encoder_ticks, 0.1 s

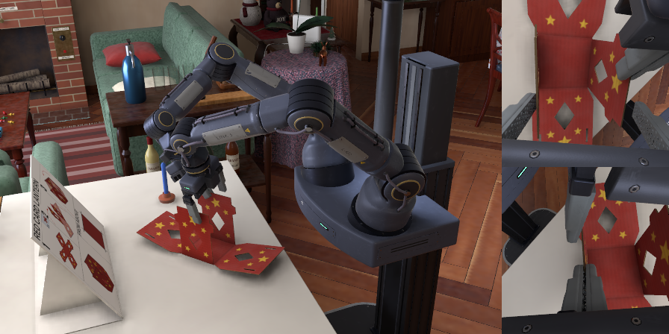R joints 22 53 45 82 -19 78 -98, 461 -76 147, -39 47 -79, 80 60 -4, 1. L joints -11 49 22 77 -19 73 -15, 475 -10 155, -24 -18 -95, -76 -57 30, 110. Torso joints 503. Base. Camera 814 1215 893, -31 -84 -45, -93 36 -3
2297,2645,2565,2982,1833,2937,932,1,1929,2610,2296,2928,1832,2882,1877,110,503,0,0,2048

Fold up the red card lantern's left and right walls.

2297,2647,2564,2981,1833,2936,934,0,1867,2584,2261,3004,1738,2800,1964,110,503,0,0,2048
